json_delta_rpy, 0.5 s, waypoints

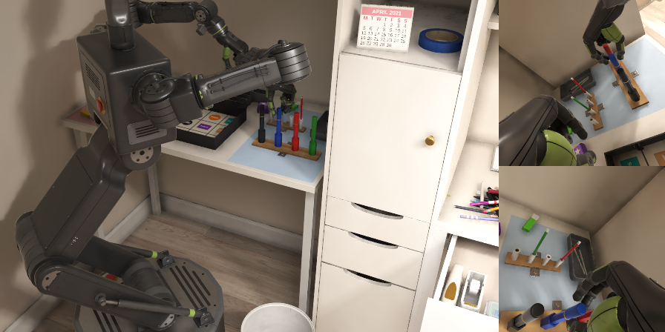R 491 -33 141, 0 0 -100, 100 9 0, 23, tips 15 28 124, 23 66 125, 6 66 125, -10 40 66, -22 39 59. L 454 184 194, -1 -1 -100, -71 70 0, 8, tips 15 -30 124, 15 -63 125, 7 -43 74, -9 -40 66, -21 -39 59. Base. Camera -402 -1419 1006, 41 73 -55, 87 -49 0

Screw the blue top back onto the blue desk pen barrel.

{"right": {"position": {"x": 0.1, "y": -0.6, "z": 0.9}, "rotation": {"roll": -0.1, "pitch": 0.1, "yaw": -2.5}, "grip": 0.09, "thumb": {"thumb_x": 0.1, "thumb_y": 7.5, "thumb_z": 0.0}, "index": {"index_x": 0.0, "index_y": -6.9, "index_z": 0.1}, "middle": {"middle_x": 0.0, "middle_y": -8.8, "middle_z": 0.1}, "ring": {"ring_x": 0.0, "ring_y": -0.7, "ring_z": -0.7}, "little": {"little_x": 0.2, "little_y": 0.0, "little_z": -0.3}}, "left": {"position": {"x": 0.0, "y": 0.1, "z": 0.0}, "thumb": {"thumb_x": -0.1, "thumb_y": 0.1, "thumb_z": 0.5}, "index": {"index_x": -0.2, "index_y": -0.6, "index_z": 0.0}, "middle": {"middle_x": 0.0, "middle_y": -0.1, "middle_z": 0.2}, "ring": {"ring_x": 0.0, "ring_y": -0.1, "ring_z": 0.1}, "little": {"little_x": 0.2, "little_y": 0.1, "little_z": -0.1}}, "base": {"forward": 0.1, "left": 0.0, "turn_left": 0.0}}
